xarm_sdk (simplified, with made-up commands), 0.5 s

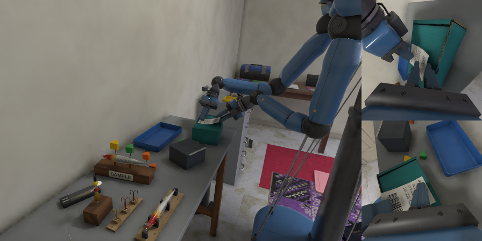R 608 57 939, 14 64 -76, 98 -18 3, 0. L 521 44 949, 78 11 -61, -61 -9 -79, 16. Base. Camera 261 1199 1402, 35 -86 -38, -92 -40 4
right.set_servo_cartesian([607.6, 57.2, 938.7, 177.6, -40.7, 81.1])
right.set_gripper_position(0)
left.set_servo_cartesian([521.5, 43.9, 948.7, -127.8, -0.2, -82.2])
left.set_gripper_position(147)
base.move(0.0, 0.0, 0.0)

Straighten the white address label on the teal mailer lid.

right.set_servo_cartesian([607.5, 56.8, 936.5, 177.9, -40.5, 80.9])
left.set_servo_cartesian([505.9, 41.8, 961.2, -127.9, -0.1, -82.2])
